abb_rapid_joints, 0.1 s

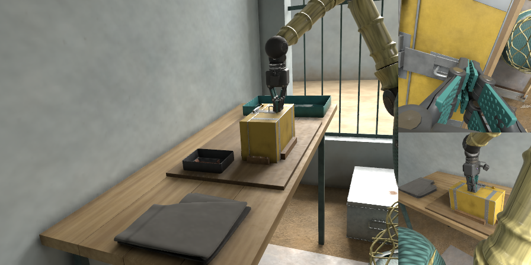R joints 166 21 23 116 -28 -61 150, 596 -166 198, 0 1 -100, -89 45 0, 1. Torso joints 413. Base. Camera 885 1210 529, 3 -96 -28, -100 0 -10
MoveAbsJ [165.9,20.7,22.8,116.3,-27.7,-60.8,150.0], vmax, fine, tool0;
g_MoveTo 1.2;
Set_torso [413.0];
Set_base [0.0,0.0,0.0];

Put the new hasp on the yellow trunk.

MoveAbsJ [165.8,20.8,22.7,116.3,-27.7,-60.8,150.0], vmax, fine, tool0;
g_MoveTo 16.4;
